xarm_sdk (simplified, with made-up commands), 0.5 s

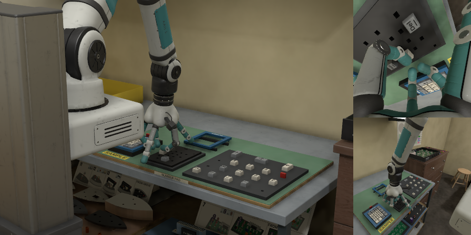R 497 191 36, -1 12 -99, -10 99 12, 18, tips 0 -15 129, 111 -36 131, 11 15 133, -10 15 133, -111 -36 131. Base. Camera -658 -990 640, 69 66 -29, 69 -72 0
arm.set_servo_cartesian([497.1, 191.4, 35.7, 173.4, 0.2, -174.1])
arm.set_gripper_position(98)
arm.move_thumb(0.0, -15.1, 128.8)
arm.move_index(110.9, -36.2, 130.9)
arm.move_middle(10.6, 14.9, 133.0)
arm.move_ring(-10.1, 14.8, 133.2)
arm.move_little(-110.7, -35.9, 131.2)
base.move(0.0, 0.0, 0.0)

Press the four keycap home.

arm.set_servo_cartesian([495.6, 192.0, 28.9, 173.1, 0.0, -174.1])
arm.set_gripper_position(124)
arm.move_thumb(0.0, -22.0, 137.1)
arm.move_index(112.7, -36.6, 129.2)
arm.move_middle(10.3, 15.1, 133.0)
arm.move_ring(-9.8, 15.0, 133.3)
arm.move_little(-113.2, -36.3, 128.7)
base.move(0.0, 0.3, 0.0)
